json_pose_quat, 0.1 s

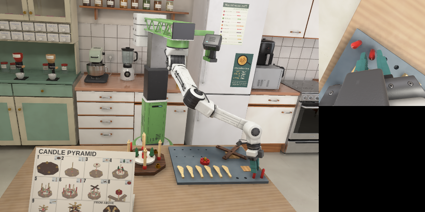R 923 269 71, 21 14 -97, 54 -84 0, 25. Base. Camera 1811 -602 834, -88 30 -36, 30 95 6
{"arm": {"position": [0.923, 0.269, 0.071], "rotation": [0.036, -0.952, -0.279, -0.122], "gripper": 0.025}, "base": [0.000, 0.000, 0.000]}

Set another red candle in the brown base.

{"arm": {"position": [0.922, 0.269, 0.064], "rotation": [0.037, -0.952, -0.279, -0.123]}}
